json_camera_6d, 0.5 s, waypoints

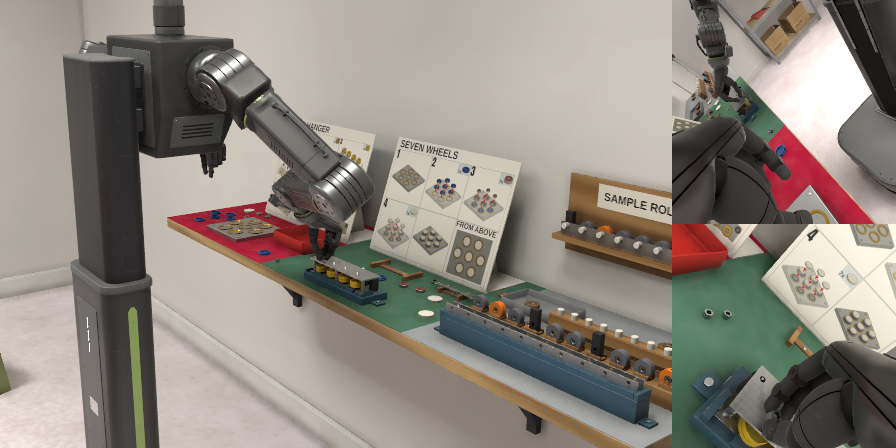R -30 72 1902, -1 96 26, 76 -17 63, 3, tips 13 30 104, 20 46 105, 5 45 105, -8 36 47, -18 35 43. L -347 -141 2233, -1 96 26, -47 -24 85, 18, tips 13 -18 104, 13 -61 106, 6 -37 62, -8 -34 55, -18 -33 50. Base. Camera 640, 1 -96 -27
{"right": {"position": [-0.030, 0.072, 1.902], "rotation": [-0.647, -0.206, 0.734, 0.762, -0.166, 0.625], "gripper": 0.003, "thumb": [0.013, 0.030, 0.104], "index": [0.020, 0.046, 0.105], "middle": [0.005, 0.045, 0.105], "ring": [-0.008, 0.036, 0.047], "little": [-0.018, 0.035, 0.043]}, "left": {"position": [-0.347, -0.141, 2.233], "rotation": [-0.883, 0.118, -0.454, -0.469, -0.238, 0.850], "gripper": 0.018, "thumb": [0.013, -0.018, 0.104], "index": [0.013, -0.061, 0.106], "middle": [0.006, -0.037, 0.062], "ring": [-0.008, -0.034, 0.055], "little": [-0.018, -0.033, 0.050]}, "base": [0.000, 0.000, 0.000]}

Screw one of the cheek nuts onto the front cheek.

{"right": {"position": [-0.030, 0.061, 1.899], "rotation": [-0.974, -0.066, 0.217, 0.226, -0.252, 0.941], "gripper": 0.017, "thumb": [0.013, 0.024, 0.104], "index": [0.021, 0.054, 0.105], "middle": [0.005, 0.055, 0.105], "ring": [-0.008, 0.034, 0.049], "little": [-0.018, 0.035, 0.044]}, "left": {"position": [-0.347, -0.141, 2.233], "rotation": [-0.883, 0.118, -0.454, -0.470, -0.240, 0.850], "gripper": 0.018, "thumb": [0.013, -0.018, 0.105], "index": [0.012, -0.060, 0.105], "middle": [0.006, -0.037, 0.062], "ring": [-0.008, -0.034, 0.054], "little": [-0.017, -0.033, 0.050]}, "base": [0.000, 0.000, 0.000]}
